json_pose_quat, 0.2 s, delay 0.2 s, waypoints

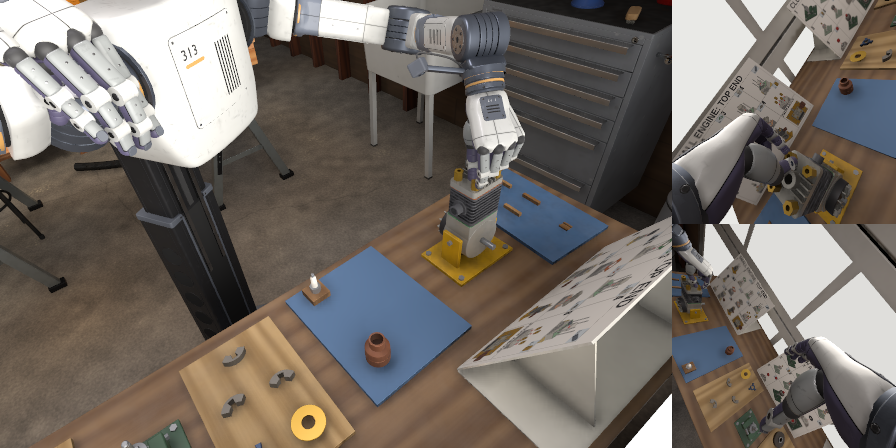R 293 -344 494, 0 0 -100, 100 0 0, 96, tips 15 -12 123, 21 106 124, 4 106 125, -13 107 122, -28 104 102. L 593 43 215, 0 0 -100, -49 87 0, 1, tips 21 -36 124, 16 -57 125, 6 -45 63, -10 -43 56, -22 -42 51. Base. Camera 659 -577 668, -37 65 -67, 91 41 -10
{"right": {"position": [0.293, -0.344, 0.494], "rotation": [0.001, 0.707, 0.707, 0.000], "gripper": 0.096, "thumb": [0.015, -0.012, 0.123], "index": [0.021, 0.106, 0.124], "middle": [0.004, 0.106, 0.125], "ring": [-0.013, 0.107, 0.122], "little": [-0.028, 0.104, 0.102]}, "left": {"position": [0.593, 0.043, 0.215], "rotation": [0.001, -0.254, 0.967, 0.001], "gripper": 0.001, "thumb": [0.021, -0.036, 0.124], "index": [0.016, -0.057, 0.125], "middle": [0.006, -0.045, 0.063], "ring": [-0.010, -0.043, 0.056], "little": [-0.022, -0.042, 0.051]}, "base": [0.000, 0.000, 0.000]}

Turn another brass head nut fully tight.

{"right": {"position": [0.292, -0.344, 0.494]}, "left": {"position": [0.591, 0.041, 0.215], "rotation": [0.001, -0.311, 0.950, 0.000], "thumb": [0.014, -0.072, 0.104], "index": [0.024, -0.020, 0.102], "middle": [0.006, -0.044, 0.063], "ring": [-0.010, -0.042, 0.056], "little": [-0.021, -0.041, 0.051]}}
